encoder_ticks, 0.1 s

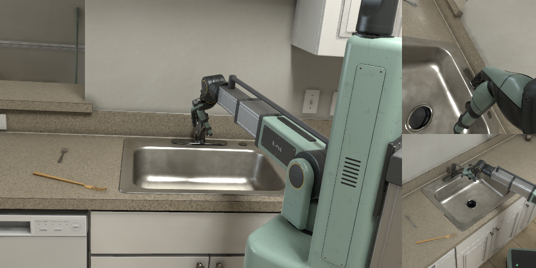R joints 29 95 128 128 -8 -57 -11, 713 -386 1061, -9 -24 -97, 94 -35 0, 72, tips 15 -12 123, 16 105 124, 6 44 74, -10 40 66. Torso joints 691. Camera -298 988 1600, 56 -76 -31, -79 -61 8
2373,3132,128,128,1955,1402,1918,72,15,-12,123,16,105,124,6,44,74,-10,40,66,691

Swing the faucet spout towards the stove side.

2410,3120,123,123,1982,1420,1876,72,15,-12,123,16,106,124,6,44,74,-10,40,66,691
